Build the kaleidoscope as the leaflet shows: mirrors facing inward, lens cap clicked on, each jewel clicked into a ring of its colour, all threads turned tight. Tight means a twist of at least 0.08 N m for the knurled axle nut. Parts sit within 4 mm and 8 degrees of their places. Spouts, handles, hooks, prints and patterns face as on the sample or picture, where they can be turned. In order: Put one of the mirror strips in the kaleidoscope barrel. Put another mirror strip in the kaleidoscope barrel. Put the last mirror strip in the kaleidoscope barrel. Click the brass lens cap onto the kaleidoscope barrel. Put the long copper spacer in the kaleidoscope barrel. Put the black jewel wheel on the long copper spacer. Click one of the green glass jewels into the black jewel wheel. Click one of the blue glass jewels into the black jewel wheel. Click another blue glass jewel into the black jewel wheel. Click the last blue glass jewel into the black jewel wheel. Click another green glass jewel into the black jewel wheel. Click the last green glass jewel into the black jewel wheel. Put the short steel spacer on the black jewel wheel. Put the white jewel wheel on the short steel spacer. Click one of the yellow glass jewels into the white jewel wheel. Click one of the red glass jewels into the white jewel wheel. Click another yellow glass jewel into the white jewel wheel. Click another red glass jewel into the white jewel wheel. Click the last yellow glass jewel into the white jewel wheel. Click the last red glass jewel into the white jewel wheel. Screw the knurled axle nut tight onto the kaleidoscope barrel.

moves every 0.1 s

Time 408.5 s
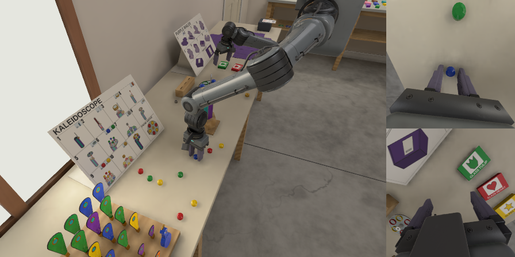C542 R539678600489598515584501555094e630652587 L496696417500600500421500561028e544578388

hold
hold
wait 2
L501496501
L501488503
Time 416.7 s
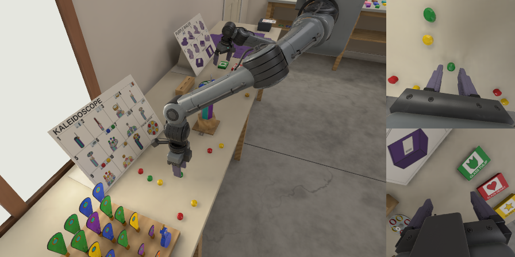C542 R539678600489598515584501555094e630652587 L481690393500600500539500592038e541577390

L500501501
hold
L500500501
hold
hold
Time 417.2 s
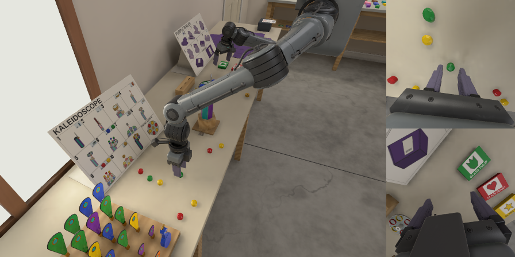C542 R539678600489598515584501555094e630652587 L481690393500600500539500592038e541577390

hold
L500507500
L500514500
L500515500
L500511500
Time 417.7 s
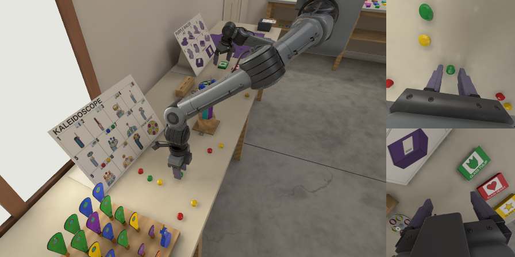C542 R539678600489598515584501555094e630652587 L481695393500600500539500592038e539579392

L500505500
hold
hold
L500500500500500500463
hold
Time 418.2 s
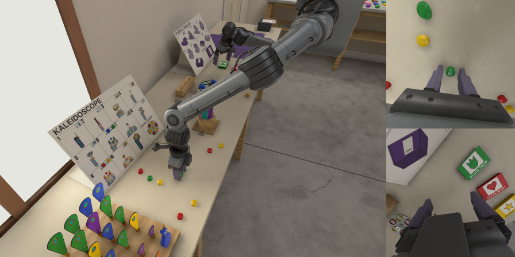C542 R539678600489598515584501555094e630652587 L481696393500600500539500592038e539579392

hold
hold
hold
hold
L500499500
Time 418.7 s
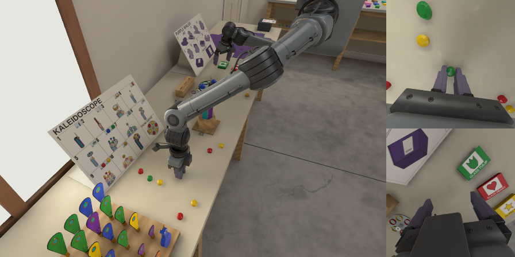C542 R539678600489598515584501555094e630652587 L481696393500600500539500592021e539579392

L500491502
L502482506
L506473515
L510467526
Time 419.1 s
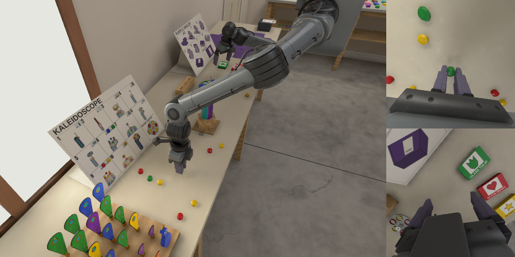C542 R539678600489598515584501555094e630652587 L482689397499600500539500592021e542576389

L512463532
L512462535
L513463537
L514465538
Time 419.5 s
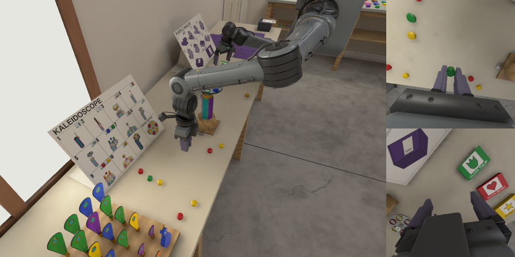C542 R539678600489598515584501555094e630652587 L487674410499600500539500592021e548573384

L515468540500500499500
L516471542
L517474545
L517476546e489491509
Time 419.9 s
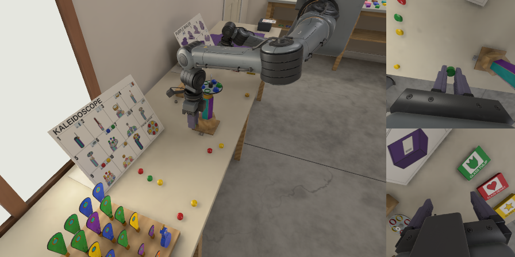C542 R539678600489598515584501555094e630652587 L494660428499600500539500592021e547570384

L517477546e485489511
L516477546e482487515
L517478546e480481519
L517478545e479475523
